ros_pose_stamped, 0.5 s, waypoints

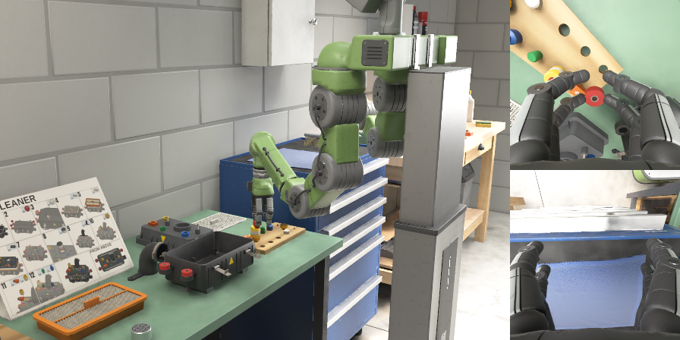R 422 -560 1060, 0 0 -100, 0 100 0, 126, tips 18 -74 147, 18 74 147, -18 74 147, -18 -74 147. L 440 -4 880, 0 -1 -100, -70 72 -1, 15, tips 18 17 145, 18 -15 144, -18 -20 146, -18 20 146. Base. Camera -571 1535 1480, 55 -81 -23, -83 -56 1
right_pose: {position: {x: 0.4219, y: -0.5601, z: 1.0599}, orientation: {x: 0.000, y: -1.000, z: -0.001, w: 0.001}}
right_gripper: {position: 0.1261}
right_thumb: {thumb_x: 0.0184, thumb_y: -0.0739, thumb_z: 0.1467}
right_index: {index_x: 0.0184, index_y: 0.0737, index_z: 0.1467}
right_middle: {middle_x: -0.0184, middle_y: 0.0737, middle_z: 0.1467}
right_ring: {ring_x: -0.0184, ring_y: -0.0737, ring_z: 0.1467}
left_pose: {position: {x: 0.4401, y: -0.0041, z: 0.8798}, orientation: {x: 0.376, y: -0.927, z: 0.005, w: 0.004}}
left_gripper: {position: 0.0153}
left_thumb: {thumb_x: 0.0182, thumb_y: 0.0168, thumb_z: 0.1448}
left_index: {index_x: 0.0184, index_y: -0.0145, index_z: 0.1444}
left_middle: {middle_x: -0.0184, middle_y: -0.0196, middle_z: 0.1461}
left_ring: {ring_x: -0.0184, ring_y: 0.0197, ring_z: 0.1460}
base: {forward: 0.0000, left: 0.0000, turn_left: 0.000}

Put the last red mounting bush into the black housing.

right_pose: {position: {x: 0.4219, y: -0.5606, z: 1.0597}, orientation: {x: 0.000, y: -1.000, z: 0.000, w: 0.001}}
right_index: {index_x: 0.0184, index_y: 0.0736, index_z: 0.1467}
left_pose: {position: {x: 0.4706, y: 0.0990, z: 0.8882}, orientation: {x: 0.600, y: -0.800, z: 0.001, w: 0.000}}
left_gripper: {position: 0.0000}
left_thumb: {thumb_x: 0.0183, thumb_y: 0.0064, thumb_z: 0.1401}
left_index: {index_x: 0.0184, index_y: -0.0004, index_z: 0.1382}
left_middle: {middle_x: -0.0184, middle_y: 0.0030, middle_z: 0.1363}
left_ring: {ring_x: -0.0184, ring_y: -0.0023, ring_z: 0.1363}
base: {forward: -0.0001, left: -0.0002, turn_left: 0.000}
